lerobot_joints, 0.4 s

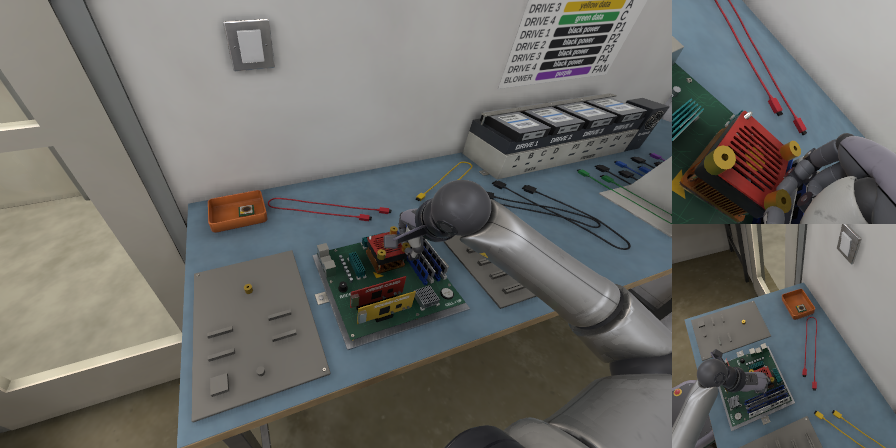R joints 146 105 55 130 65 90 -133, 393 -355 58, -1 1 -100, 92 -40 -1, 3, tips 14 27 90, 15 49 92, 6 37 57, -8 34 52. Torso joints 650. Base. Head -30 42. Camera 122 -45 474, 64 -37 -67, -50 -87 0
{"j1.pos": 146.3, "j2.pos": 105.3, "j3.pos": 55.4, "j4.pos": 130.2, "j5.pos": 64.9, "j6.pos": 90.0, "j7.pos": -132.7, "grip.pos": 4, "thumb_x.pos": 14.3, "thumb_y.pos": 26.8, "thumb_z.pos": 90.0, "index_x.pos": 15.2, "index_y.pos": 48.9, "index_z.pos": 91.8, "middle_x.pos": 5.7, "middle_y.pos": 36.7, "middle_z.pos": 57.2, "ring_x.pos": -8.1, "ring_y.pos": 34.1, "ring_z.pos": 51.6, "t1.pos": 650.3, "forward.pos": 0.0, "left.pos": 0.0, "turn_left.pos": 0.0, "pan.pos": -30.1, "tilt.pos": 42.0}

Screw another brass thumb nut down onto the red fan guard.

{"j1.pos": 141.3, "j2.pos": 80.5, "j3.pos": 49.2, "j4.pos": 124.6, "j5.pos": 68.6, "j6.pos": 112.1, "j7.pos": -65.9, "grip.pos": 0, "thumb_x.pos": 15.4, "thumb_y.pos": 34.1, "thumb_z.pos": 86.1, "index_x.pos": 17.0, "index_y.pos": 39.3, "index_z.pos": 87.2, "middle_x.pos": 5.7, "middle_y.pos": 36.7, "middle_z.pos": 54.2, "ring_x.pos": -8.1, "ring_y.pos": 34.0, "ring_z.pos": 48.5, "t1.pos": 650.2, "forward.pos": -0.1, "left.pos": -0.1, "turn_left.pos": 0.0, "pan.pos": -30.2, "tilt.pos": 42.0}
